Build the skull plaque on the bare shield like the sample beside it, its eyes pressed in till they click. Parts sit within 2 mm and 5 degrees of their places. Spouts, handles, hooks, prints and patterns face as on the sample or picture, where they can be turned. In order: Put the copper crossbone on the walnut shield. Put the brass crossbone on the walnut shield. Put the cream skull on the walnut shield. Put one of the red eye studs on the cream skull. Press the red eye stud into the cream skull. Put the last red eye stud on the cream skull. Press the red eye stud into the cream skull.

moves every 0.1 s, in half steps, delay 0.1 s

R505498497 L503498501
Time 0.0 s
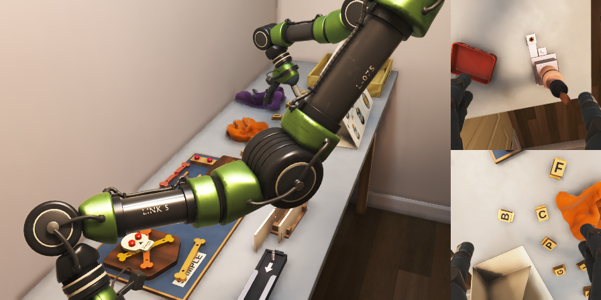C530 R543662602500600500427500568126t500425646i512574647m488574647e590575560 L450655364500600500573500432126t500575645i512426647m488426647e518597406

hold
hold
hold
R504496500
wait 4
R502496499501500502500 L504496502498500501500t500499500i500501500m500501500
R488490500503498505500 L506496510488498507500t500491500i500509500m500509500
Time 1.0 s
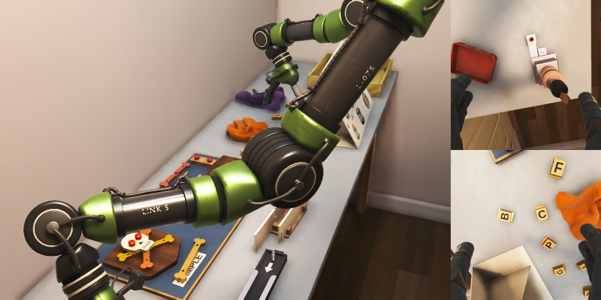C530 R542661602500600500427500568126t500425646i512574647m488574647e590575560 L450655364500600500573500432126t500575645i512426647m488426647e518597406

R469480502508496509500 L508494525476492514500t500488500i500512500m500512500
R439466504514492515500 L514490547463480531500t500489500i500511500m500511500
R417452505517490520500 L520486565457466549500t500489500i500511500m500511500
R402442503519488524500 L527484577466450564500t500489500i500511500m500511500
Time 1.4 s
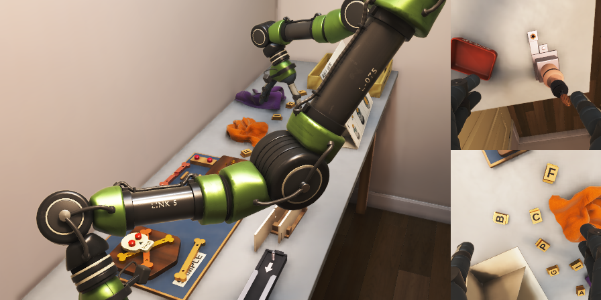C530 R538659603497600503426495567126t500425646i512574647m488574647e589575559 L450655367494599490575498434109t500564646i512438647m488438647e523601410

R398436500520488525500 L528488579483438573500t500489500i500511500m500511500
R403438497519488524500 L528494574506428576500t500489500i500511500m500511500
R415440495518490522500 L527500568524422572500t500489497i500511496m500511496
R434452495513492518500 L524504563539418565500t500489493i500511492m500511492
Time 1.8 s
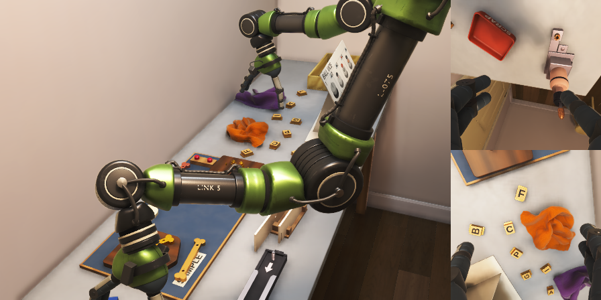C530 R522651604484598513424479561126t500425646i512574647m488574647e585573555 L453653378466589471589520458083t500551646i512451647m488451647e540611420

R455466494510494513500 L521508559550416556500t500488486i500513485m500513485
R476480495 L520508558557414545500t500488486i500512487m500512487
L520506558563412535500t500489491i500511492m500511492
R500496500 L521504559566412526500t500489496i500510497m500510497
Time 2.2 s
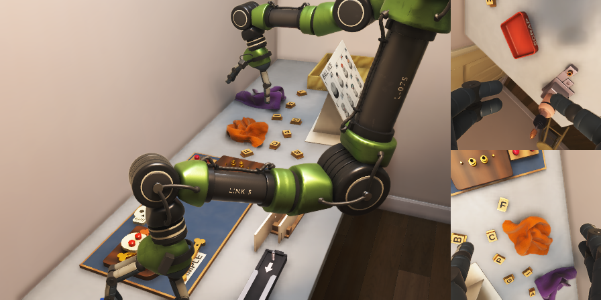C530 R512644603476595518423470556126t500425646i512574647m488574647e582572553 L455654388450582471584554507050t500535633i512468633m488468633e551614422

L524502563569410517500t500498498i500500499m500500499
L525500565570410507500t500490495i500507497m500507497
L527498568571410497500t500498499i500501499m500501499
L529494571569410487500t500490496i500508498m500508498
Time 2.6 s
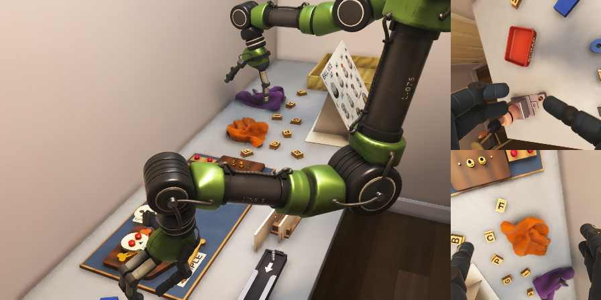C530 R512644603475595518423469556126t500425646i512574647m488574647e582572553 L458655398453585477561550562035t500526628i512474630m488474630e556615422

L532492577567410479500t500500503i500501502m500501502
L536488583560412469500t500496500i500503500m500503500
L541486588554414461500t500490495i500508497m500508497
L539486584539418456500t500502502i500500501m500500501
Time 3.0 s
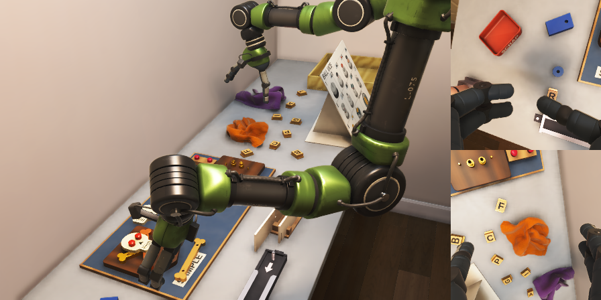C530 R512644603475595518423469556126t500425646i512574647m488574647e582572553 L463654409469595490524518595025t500521628i512479630m488479630e557615422

L536488576527428456500t500505503
L530490559513444464500
L522492541506460475500
L514496524502476485500i500499500m500499500
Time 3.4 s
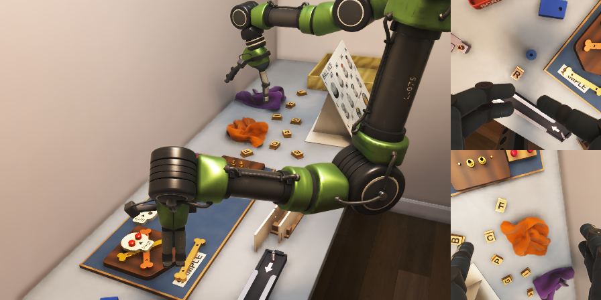C530 R512644603475595518423469556126t500425646i512574647m488574647e582572553 L468653422493600500486500599025t500521629i512480631m488480631e557615423

hold
L505498504
hold
hold
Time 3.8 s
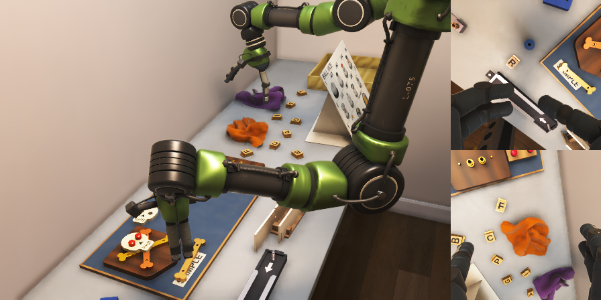C530 R512644603475595518423469556126t500425646i512574647m488574647e582572553 L470652425500600500475500597026t500522629i512479631m488479631e557615423

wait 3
R508496498 L504496500
hold
R508496498
L504498500
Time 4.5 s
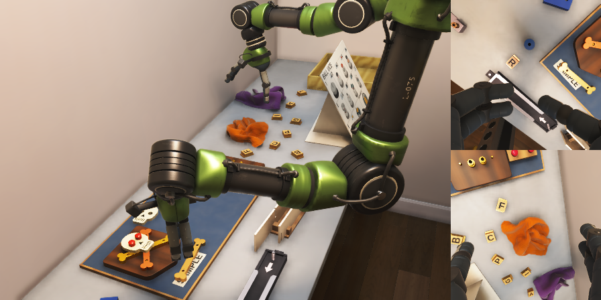C530 R512644603475595518423469556126t500425646i512574647m488574647e583573553 L470652425500600500476500597026t500522629i512479631m488479631e557615423

hold
hold
B501499499
B506494497
B514487493
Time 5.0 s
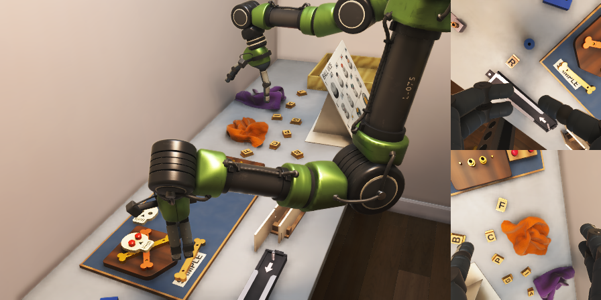C530 R513644604475595519423469556126t500425646i512574647m488574647e583573553 L470652425500600500476500597026t500522629i512479631m488479631e557615424

B523478488
L503496510498500501500 B531471484
B537464481
B542458478
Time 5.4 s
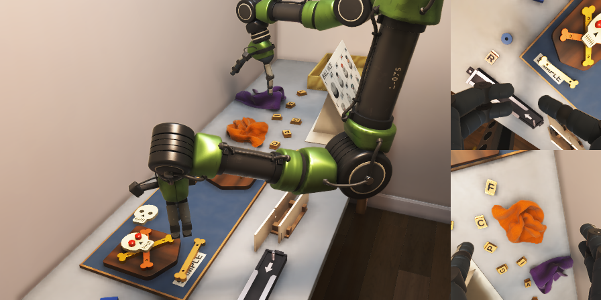C530 R518643621476595520425469559126t500425646i512574647m488574647e585573566 L469652444500600501479499598026t500522629i512479631m488479631e556615437

B546454475
B549452474
B549452474
B548452474
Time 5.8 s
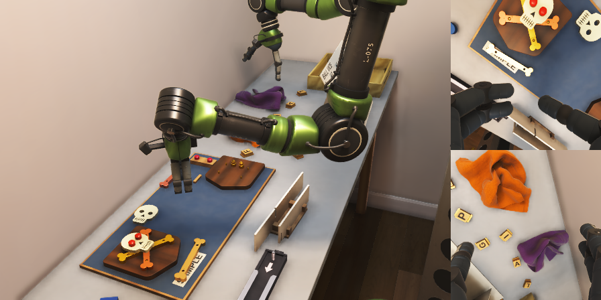C530 R529644656477595521430469564126t500425646i512574647m488574647e592573594 L468652483500600500486500599026t500522629i512479631m488479631e555615468

B547454475
B544458477
B538463479
B532469482
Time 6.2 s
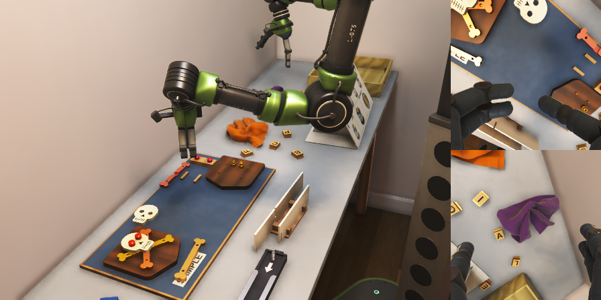C530 R542644689479595522434469569126t500425646i512574647m488574647e602574623 L470652521500600500493500600026t500522629i512479631m488479631e555615500

B525476487
B517484491
B508492496
hold
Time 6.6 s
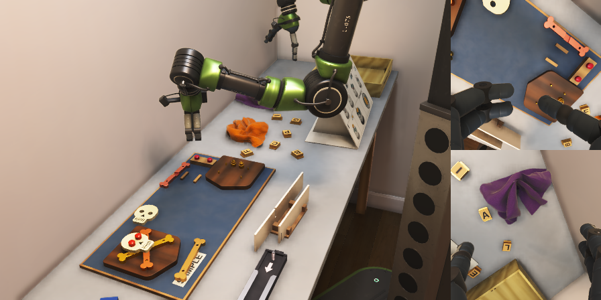C530 R551644705479595523437469571126t500425646i512574647m488574647e608574639 L472652540500600500497500600026t500522629i512479631m488479631e556615518

hold
hold
hold
hold
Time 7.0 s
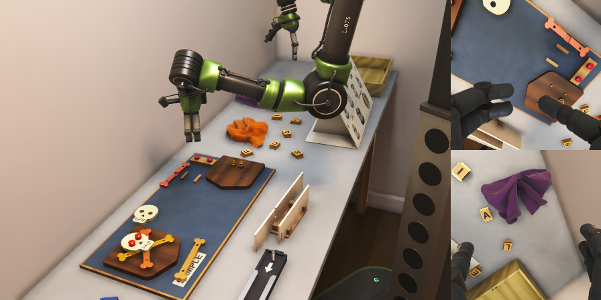C530 R550643703480595523437469571126t500425646i512574647m488574647e609574640 L471652538500600500497500600026t500522629i512479631m488479631e556615519

hold
hold
hold
hold
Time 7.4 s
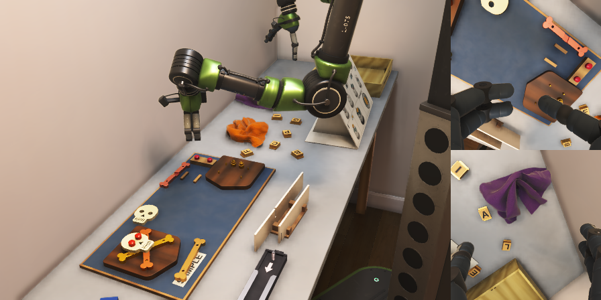C530 R550644705480595523437469571126t500425646i512574647m488574647e608573640 L471652539500600500497500600026t500522629i512479631m488479631e556615519

L487506509500488500500
L468516524500472500500
L446542542500450500500
L433566552500432500500
